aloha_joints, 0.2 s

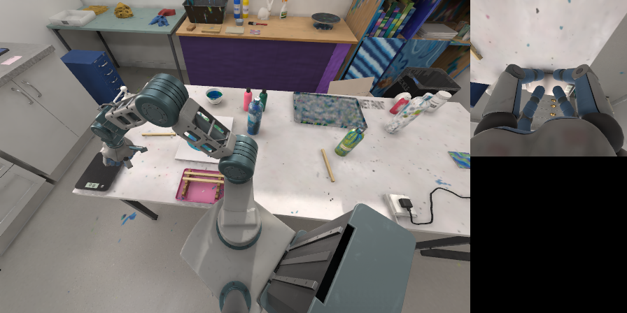R joints 49 -77 37 89 1 32 -59, 645 118 129, 34 16 -93, 4 98 18, 31, tips 0 -25 157, 25 0 157, 0 25 157, -24 0 157. Torso joints 576. Base. Head -50 56. Camera -13 109 776, 36 -43 -83, -77 -64 0
[0.862, -1.348, 0.649, 1.562, 0.022, 0.551, -1.026, 0.19, 0.000, -0.025, 0.157, 0.025, 0.000, 0.157, 0.000, 0.025, 0.157, -0.024, 0.000, 0.157, 0.576, 0.000, 0.000, 0.000, -0.871, 0.978]

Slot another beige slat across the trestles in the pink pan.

[0.865, -1.353, 0.644, 1.567, 0.023, 0.550, -1.025, 0.19, 0.000, -0.025, 0.157, 0.025, 0.000, 0.158, 0.000, 0.024, 0.158, -0.025, 0.000, 0.158, 0.576, 0.030, 0.000, -0.003, -0.871, 0.978]
